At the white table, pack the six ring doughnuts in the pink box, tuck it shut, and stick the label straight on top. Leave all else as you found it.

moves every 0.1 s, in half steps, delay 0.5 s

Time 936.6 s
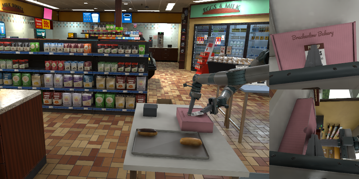C513 R629631647422515439479402501000e729610758 L607635648482598501507500600000e651550571

R522494513
R540488531 L502506499
R555476549 L503494498
R566462563 L509482499
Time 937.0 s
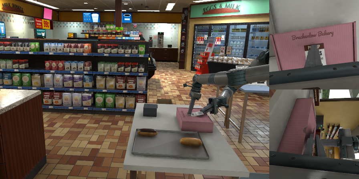C513 R629630647422515439479402501008e729609758 L607635648483598501507500600000e651551571

R575446579 L525478497
R581432584 L541478495
R575434576 L551492495
R561444560 L548504495e502504486
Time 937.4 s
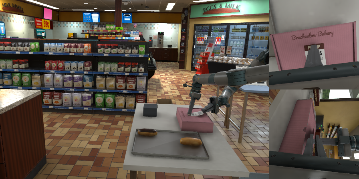C513 R634629651422516439479402501008e733608763 L607635648483598501507500600000e651551571

R536466536 L532520496e502508496
R517484517498500501540 L516526495
R505494504498500501540 L506522498
R502498499500500500537 L503512498
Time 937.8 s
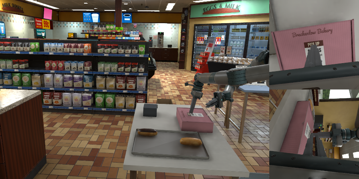C513 R647620665422516439479402501008e745598776 L612632648482598501507500600000e651549568

hold
hold
hold
R500498497 L503508498
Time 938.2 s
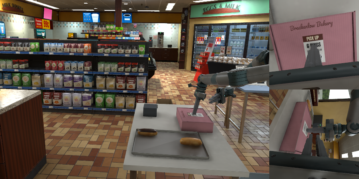C513 R651616669422515439479402502044e750593781 L616635648482598501507500600000e651550567

L508494497
L513482498
L529478496
L544478495
L551492495
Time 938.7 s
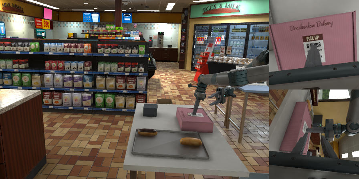C513 R651616669422516439479402501050e749593781 L616635648482598501507500600000e651550567

L548506495
L532520496
L518526497
L508522497
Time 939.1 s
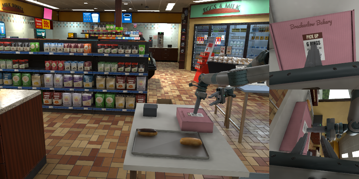C513 R651615669422516439479402501050e749593781 L619633647482598501507500600000e651549565

hold
L503510498
hold
hold
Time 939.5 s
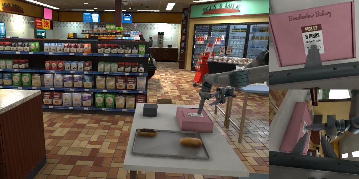C513 R651615669422516439479402501050e749593781 L625635647482598501507500600000e652551564

hold
hold
R499500498
hold
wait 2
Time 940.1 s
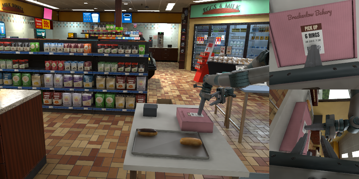C513 R651615669422516439479402501050e749593781 L625635647482598501507500600000e652552564

hold
L505478496e498484497
L505446489500500500518e495462489
L506408471e495440466
L507386445500500500533e501432440
L512382415e510430411
L513388392500500500514e519434394
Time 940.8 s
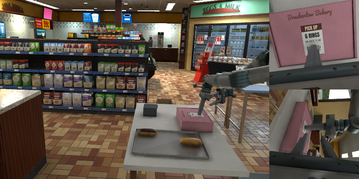C513 R651616669422516439479402501050e749593781 L625635647483598501507500600000e652551564

Re496498501 L512408395e523442399
L511428413
L507456445
L503476473499500498500
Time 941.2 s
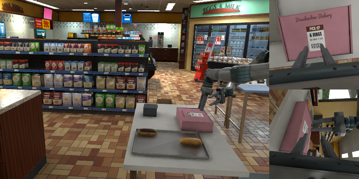C513 R651616669422516439479402501050e749593781 L626619640482598501507500600046e652541556

hold
hold
hold
hold
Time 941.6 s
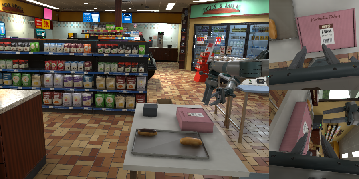C513 R651616669422516439479402501050e749593781 L627607625482598502507499600060e655533541

hold
hold
hold
hold
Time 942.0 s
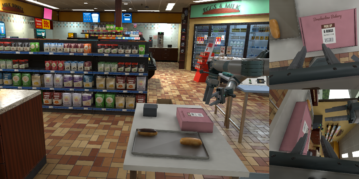C513 R651616669422516439479402501050e749593781 L627606624483598501507500600060e655532540

hold
hold
hold
hold
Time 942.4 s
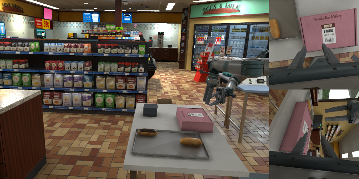C513 R651616669422516439479402501050e749593781 L627606624483598501507500600060e655532540

hold
hold
hold
hold
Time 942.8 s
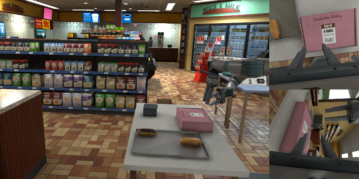C513 R651616669422516439479402501050e749593781 L627606624483598501507500600060e655532540

done
